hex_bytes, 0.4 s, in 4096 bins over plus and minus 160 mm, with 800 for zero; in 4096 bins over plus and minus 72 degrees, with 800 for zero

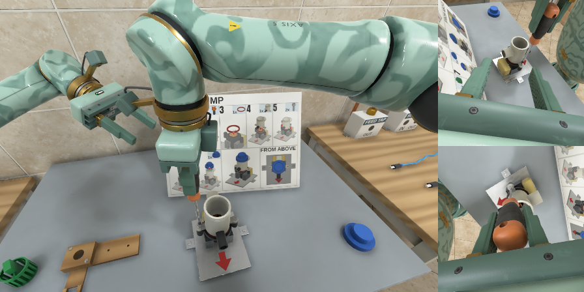R -48 250 219, 0 100 0, 6 0 100, 33. L -169 225 335, 82 46 -34, -39 0 -92, 54. Base. Head 8 39. Camera 488, 0 63 78, 100 0 0

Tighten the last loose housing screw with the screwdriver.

8047D280680780128AC9D800800800800800800826800800800800800
